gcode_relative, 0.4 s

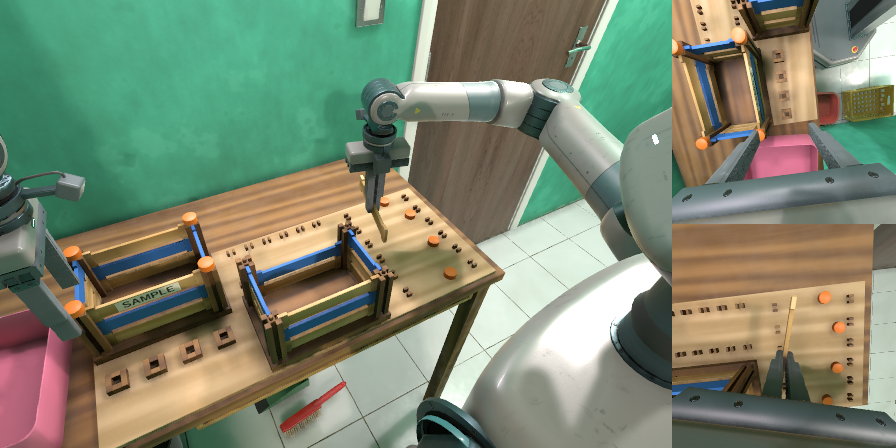R 602 -151 124, 0 0 -100, -34 -94 0, 6. L 553 449 238, 0 0 -100, -100 9 0, 90. Camera 61 303 713, 62 -40 -68, -54 -84 1

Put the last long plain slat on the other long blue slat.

T1 G91 G1 X-9.4 Y46.9 Z45.5 A-0.1 B-0.1 C-16.4 S0.0
